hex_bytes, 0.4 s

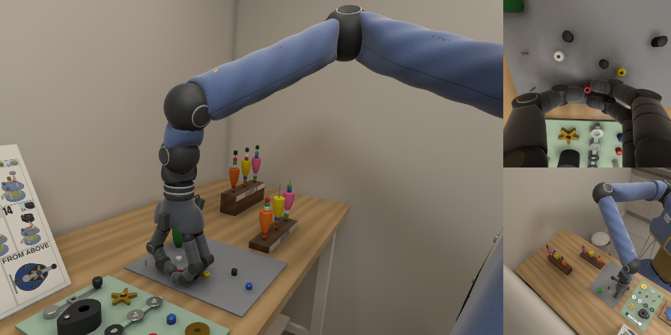R -130 388 619, 0 100 -1, 88 -1 -47, 5, tips 0 -16 158, 15 14 160, -15 9 160. Base. Camera 393, 2 22 97, 100 -7 0

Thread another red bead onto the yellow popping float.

8B1834554800800800F85800800800800800800800800800800800800
